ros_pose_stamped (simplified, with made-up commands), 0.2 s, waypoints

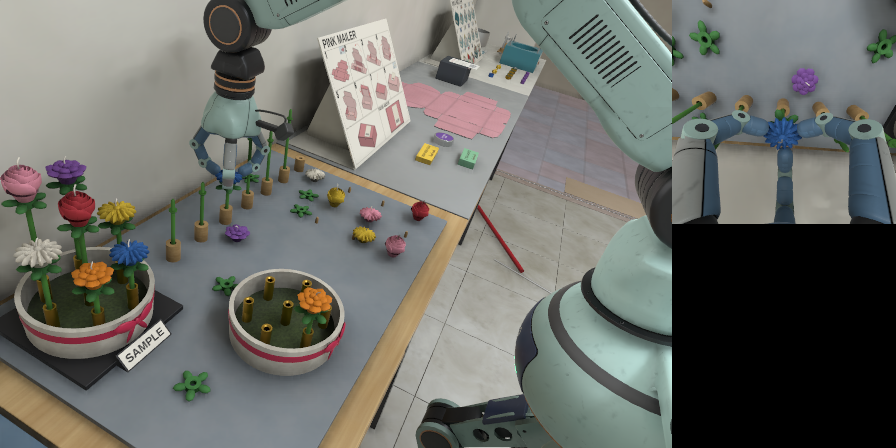R 586 51 99, 1 0 -100, 42 91 0, 34, tips 0 -27 132, 21 13 132, -20 13 132. Base. Camera 186 638 512, 26 -79 -55, -89 -42 18
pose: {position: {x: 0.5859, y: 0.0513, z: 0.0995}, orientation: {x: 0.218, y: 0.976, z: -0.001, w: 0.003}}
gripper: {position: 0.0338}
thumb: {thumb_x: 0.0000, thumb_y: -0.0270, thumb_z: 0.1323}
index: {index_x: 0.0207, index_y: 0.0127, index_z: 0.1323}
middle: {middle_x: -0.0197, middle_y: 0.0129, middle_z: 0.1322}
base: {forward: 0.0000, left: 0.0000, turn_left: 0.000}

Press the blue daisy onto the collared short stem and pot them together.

pose: {position: {x: 0.5848, y: 0.0519, z: 0.1280}, orientation: {x: 0.217, y: 0.976, z: -0.001, w: 0.003}}
gripper: {position: 0.0190}
thumb: {thumb_x: 0.0000, thumb_y: -0.0242, thumb_z: 0.1314}
index: {index_x: 0.0148, index_y: 0.0093, index_z: 0.1295}
middle: {middle_x: -0.0145, middle_y: 0.0090, middle_z: 0.1297}
base: {forward: 0.0001, left: 0.0000, turn_left: 0.000}
